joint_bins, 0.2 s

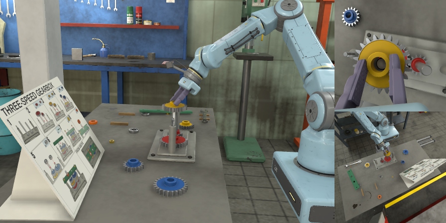R joints 82 46 75 122 126 -22 13, 530 -166 183, 60 22 -77, 33 -94 -1, 33. Torso joints 513. Base. Camera 486 965 448, 6 -96 -26, -100 -7 2

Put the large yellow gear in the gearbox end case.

122 127 115 131 116 141 131 82 128 128 128 128
